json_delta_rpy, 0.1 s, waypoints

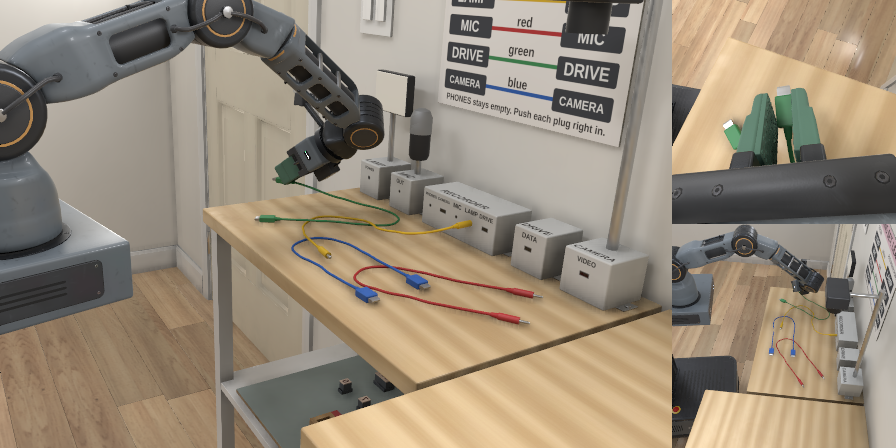R 590 91 878, -25 77 -59, 95 32 1, 16. Base. Camera -178 -873 1207, 64 69 -33, 74 -67 3

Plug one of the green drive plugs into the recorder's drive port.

{"arm": {"position": {"x": 4.6, "y": -36.1, "z": 6.5}, "rotation": {"roll": 0.0, "pitch": 0.0, "yaw": -13.6}, "grip": 0.00}, "base": {"forward": 0.2, "left": 0.0, "turn_left": 0.0}}
